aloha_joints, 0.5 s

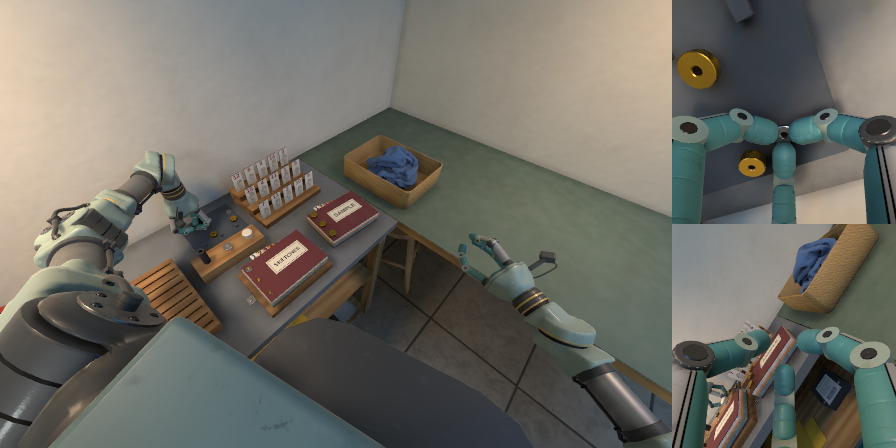R joints 31 38 -52 93 -28 12 -117, 587 -79 141, 64 77 -2, 6 -8 -99, 26, tips 0 -21 146, 18 10 146, -18 11 146. L joints 23 64 -17 53 -144 99 112, 366 692 9, 0 0 -100, -98 19 0, 11, tips 0 13 133, 12 -7 133, -12 -7 133. Torso joints 374. Base. Head 28 48. Camera 94 38 647, 59 31 -75, 46 -89 0
[0.401, 1.126, -0.296, 0.921, -2.508, 1.719, 1.959, 0.08, 0.000, 0.013, 0.133, 0.012, -0.007, 0.133, -0.012, -0.007, 0.133, 0.539, 0.670, -0.913, 1.620, -0.488, 0.205, -2.045, 0.18, 0.000, -0.021, 0.146, 0.018, 0.010, 0.146, -0.018, 0.011, 0.146, 0.374, 0.000, 0.000, 0.000, 0.483, 0.844]

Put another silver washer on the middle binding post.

[0.371, 1.168, -0.267, 1.007, -2.512, 1.780, 1.980, 0.00, 0.000, 0.010, 0.131, 0.007, -0.004, 0.129, -0.007, -0.004, 0.129, 0.538, 0.670, -0.912, 1.620, -0.488, 0.205, -2.046, 0.19, 0.000, -0.022, 0.146, 0.018, 0.010, 0.146, -0.018, 0.011, 0.146, 0.375, 0.000, 0.000, 0.000, 0.481, 0.844]
